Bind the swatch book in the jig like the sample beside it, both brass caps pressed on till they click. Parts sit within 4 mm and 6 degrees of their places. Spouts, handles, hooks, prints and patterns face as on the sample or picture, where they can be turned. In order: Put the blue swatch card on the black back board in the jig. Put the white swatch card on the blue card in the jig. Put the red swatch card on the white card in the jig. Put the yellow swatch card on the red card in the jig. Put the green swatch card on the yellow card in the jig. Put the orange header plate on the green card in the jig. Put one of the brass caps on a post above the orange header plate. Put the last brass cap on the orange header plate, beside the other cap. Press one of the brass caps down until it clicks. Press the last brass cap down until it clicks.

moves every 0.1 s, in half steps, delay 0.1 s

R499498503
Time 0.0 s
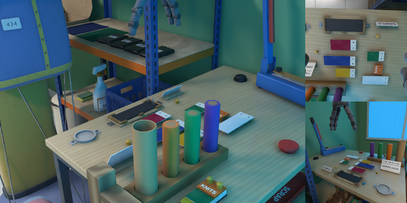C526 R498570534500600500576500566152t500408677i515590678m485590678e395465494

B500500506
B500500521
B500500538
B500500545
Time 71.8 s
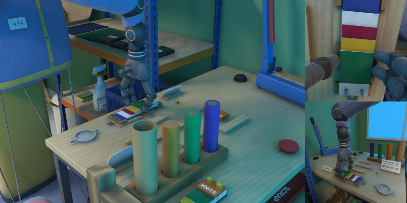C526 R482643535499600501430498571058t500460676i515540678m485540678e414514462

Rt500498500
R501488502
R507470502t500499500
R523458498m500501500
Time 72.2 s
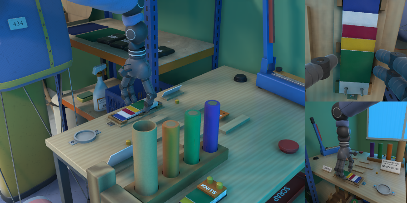C526 R482641535499600501430498571061t500458676i515542678m485541678e414514462

R546458493
R570468488498502501500e522486528
R592484483e536496537
R602494481499502498500e542504542
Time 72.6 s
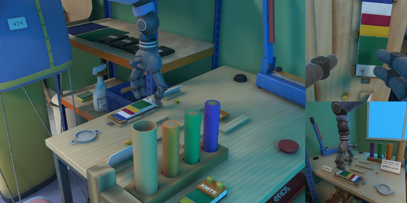C526 R494634533499600501431498572062t500457676i515542678m485542678e415510466

R604498481e545510545
R603498479497502497500e549518548
R603498479e551520553
R604498481e553520559
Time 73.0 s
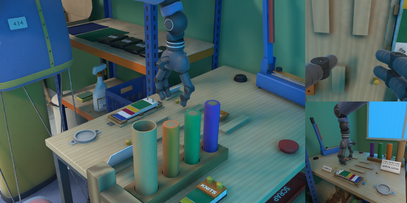C526 R517634528499600501432499573062t500457676i515542678m485542678e425511476

R604498481499502496500e555522564
R602500481
R600502480497502497500
R585504482
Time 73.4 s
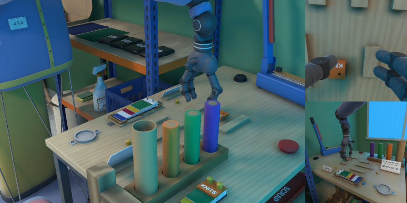C526 R539634523499600501432499574062t500457676i515542678m485542678e437515489

R562514489
R536518492
R514516499499502498500
R502508499
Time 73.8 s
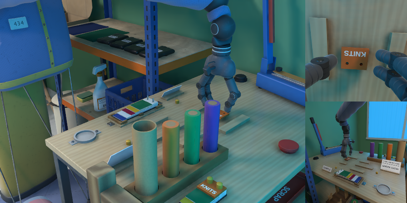C526 R551637521499600500433500574062t500457676i515542678m485542678e445521501

R498504501499500498500
hold
hold
hold
hold
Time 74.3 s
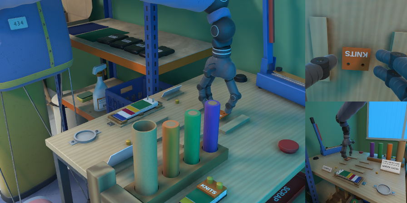C526 R551638521500600500433500574062t500457676i515542678m485542678e445522501

hold
R496498500
hold
hold
hold
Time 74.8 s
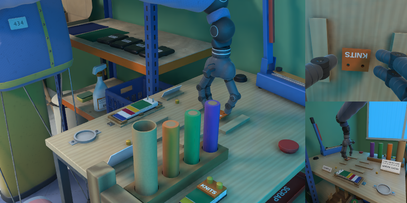C526 R551638520500600500433500574062t500457676i515542678m485542678e445522501

R504506509
R507516517
R505524513
R500526506
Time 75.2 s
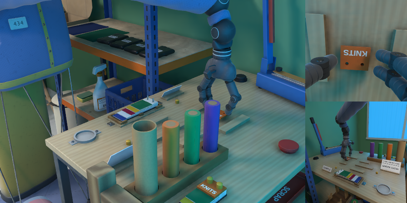C526 R552641522500600500433500574062t500457676i515542678m485542678e446524502

R499522503
R499514503
hold
hold
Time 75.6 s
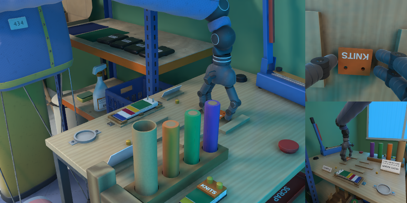C526 R552645522500600500433500574062t500457676i515542678m485542678e447527502

hold
R498498501
Rt500504500i500496500m500496500
Rt500505500i500495500m500495500
Ri500495500
Rt500505500i500495500m500495500
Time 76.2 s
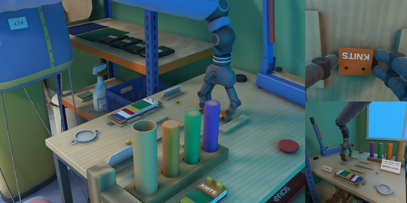C526 R552645522500600500433500574057t500460676i515539678m485539678e447527502

Rt500499500i500499500m500495500
Rt500501500i500499500m500499500
Rt500506499i500496499m500497499
Rt500511498i500492499m500495499
R499494503t500512497i500491498m500493498
R497480503i500491498m500491498
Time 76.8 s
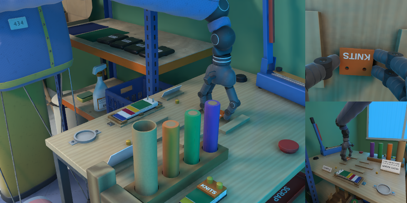C526 R552645522500600500433500574052t500462676i515537678m485537678e447527502

R491462504t500511498
R475448508i500491498
R456446515
R434462524e466460457
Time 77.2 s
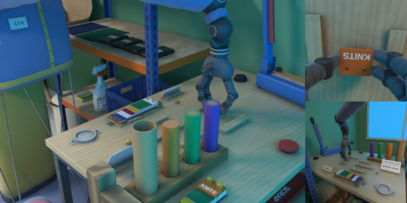C526 R549637524500600500433501574051t500463676i515536678m485536678e445522500

R417480528e460468447
R405492533e458480441
R402498534e458486443
R401500537501498502500
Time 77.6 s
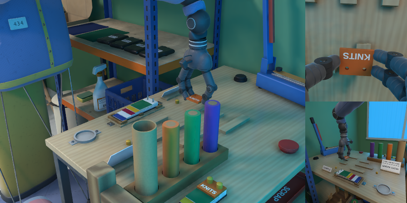C526 R531634530501600499433501574051t500463676i515536678m485536678e436514488

R401500537
R402498536
R402498536
R404500535501498504500
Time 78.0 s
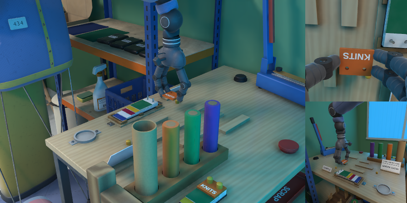C526 R510633537501600499432502574051t500463676i515536678m485536678e427511477

R412502532e473496470
R430506525
R452510519
R475510512
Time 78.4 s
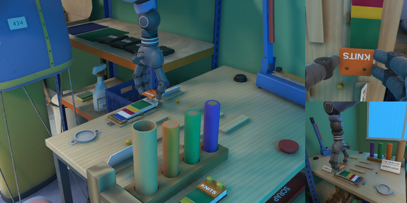C526 R493634542501600499432501573051t500463676i515536678m485536678e421510471

R490508506
R497504503
hold
hold
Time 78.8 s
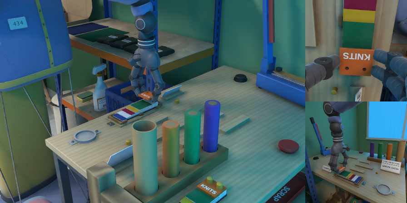C526 R490636543500600500432500573051t500463676i515536678m485536678e420511470

hold
hold
R500500504
R502500506
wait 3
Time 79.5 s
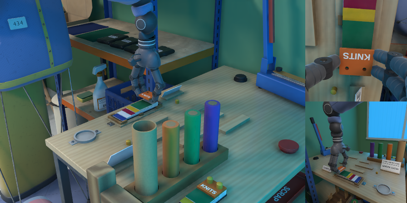C526 R491636544500600500432500573051t500463676i515536678m485536678e421511470

R498500501
R496502501501498497500
R496506501
R498508501
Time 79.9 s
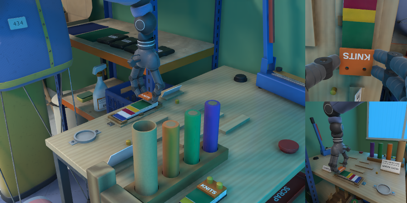C526 R490637543501600500431500573051t500463676i515536678m485536678e420512469

R499508503
R500508504
R500508504
R501508502
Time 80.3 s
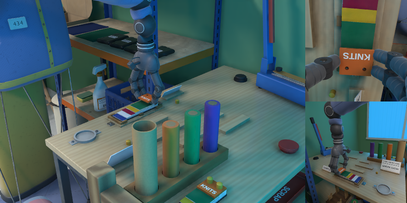C526 R490639543501600501431500573051t500463676i515536678m485536678e420513469

R501506502
R499506503
R499504503
R499502503
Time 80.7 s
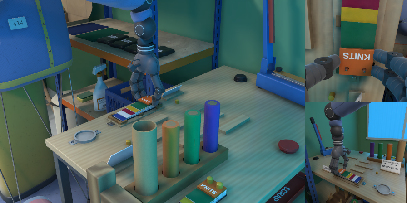C526 R490641543501600501431500573051t500463676i515536678m485536678e421515469

hold
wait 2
Rt500506499i500496500m500496500
Rt500500499i500499500m500499500
Rt500498500i500501500m500501500
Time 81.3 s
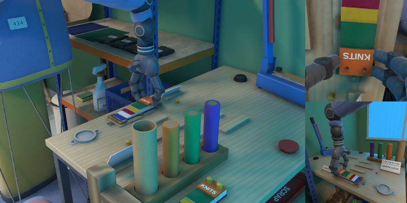C526 R490641543501600501431500573051t500462676i515536678m485536678e421515469

Rt500497500i500503500m500503500
Rt500497500i500504500m500504500
Rt500497500m500504500
hold
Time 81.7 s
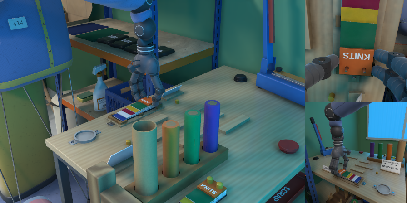C526 R490641543501600501431500573057t500459676i515539678m485539678e421515469

hold
R501486502i500501500
R501466502
R497452493e481468497
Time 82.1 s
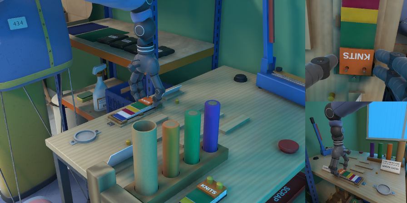C526 R490641543501600501431500573061t500457676i515541678m485541678e421515469

R492448475
R488460459
R489480451499500503500
R493494460
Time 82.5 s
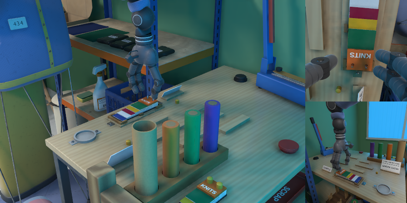C526 R489631538501600500431501573061t500457676i515541678m485541678e414508466

R497498482
hold
hold
hold
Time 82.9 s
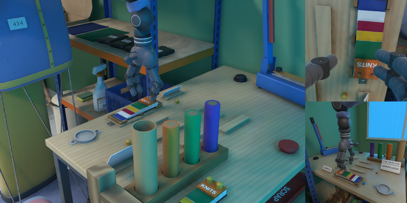C526 R488631532500600500431500573061t500457676i515541678m485541678e412507463

Rt500497501i500503501m500503501
Rt500485504i500515503m500514503
Rt500472504i500526503m500529503
Rt500461501i500540500m500541500
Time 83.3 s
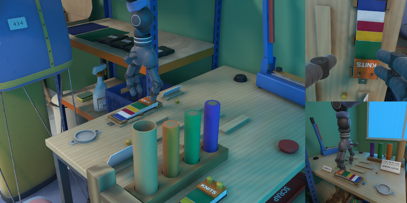C526 R488631532500600500431500573070t500453678i515545680m485545679e412507463

Rt500467498i500536497m500531498
Ri500523496m500522496
Rt500488496i500510497
hold
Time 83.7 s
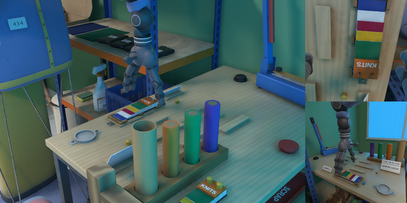C526 R488631532500600500431500573151t500412679i515587679m485585679e412507464

Rt500497499
R499496498500504500500t500508500i500492500m500491500
R497494493500508500500t500513500i500488500m500488500
R496492484500514500500i500488500m500488500
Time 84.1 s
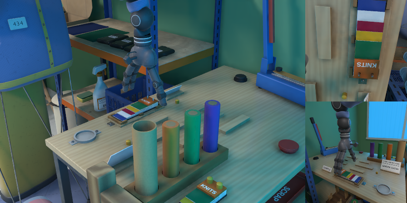C526 R488630532500600500432500573152t500409677i515588678m485588678e412507463

R494492472500522500500t500509499i500489499m500489499
R491494465500528500500t500507500i500489500m500489500
R489496461500532500500t500507500i500489500m500489500
R490498459500534500500t500507500i500488500m500488500e473506474
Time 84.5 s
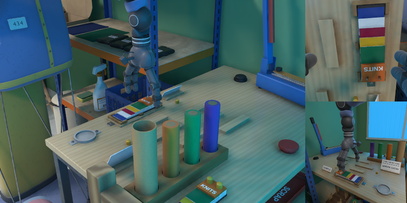C526 R486629526500600500444500583126t500423677i515572678m485572678e408508459

R491498456498536501500t500507500i500488500m500488500e476496482
R490498457498536501500t500508500i500488500m500488500e475480491
R490498459500534500500t500508500i500488500m500488500e472480489
R490496459500534500500t500509500i500488499m500488499e474496482
